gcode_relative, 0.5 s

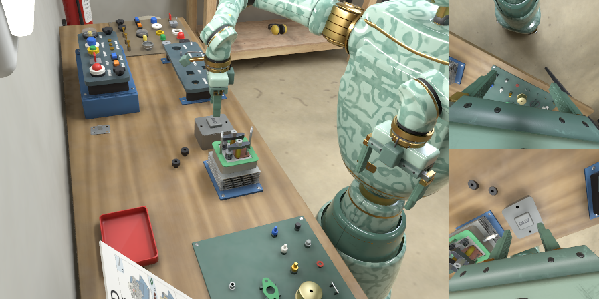R 405 -358 122, -1 0 -100, -49 -87 0, 54. L 340 137 198, 0 -1 -100, 0 100 -1, 110. Base. Camera 957 371 740, -48 -59 -65, -80 59 6

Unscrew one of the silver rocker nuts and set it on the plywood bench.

T1 G91 G1 X22.2 Y74.2 Z69.0 A-0.3 B-0.6 C-36.6 S32.0
